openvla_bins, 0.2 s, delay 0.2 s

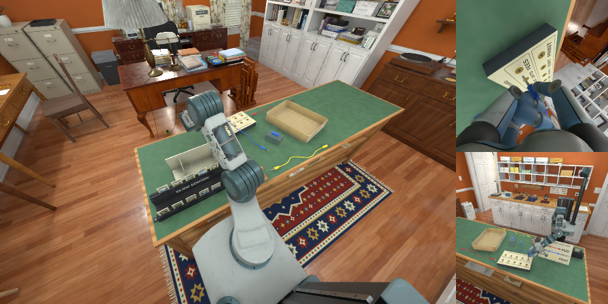R -49 -170 994, 39 -5 92, 37 -90 -21, 0, tips 0 19 132, 14 0 160, 0 -19 97, -12 0 159. Base. Head -30 50. Camera 754, 0 -65 -76

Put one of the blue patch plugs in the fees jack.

128 132 134 130 128 128 0 128 128 128 128 128 128 128 128 128 128 128 128 128 128 128 128 128
